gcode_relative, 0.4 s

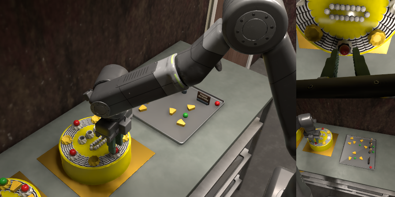R 588 125 117, 0 0 -100, 2 -100 0, 25. Base. Camera 206 617 813, 38 -67 -64, -85 -52 3

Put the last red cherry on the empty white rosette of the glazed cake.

G91 G1 X-22.7 Y-71.5 Z16.2 A0.0 B0.1 C-1.4 S27.6
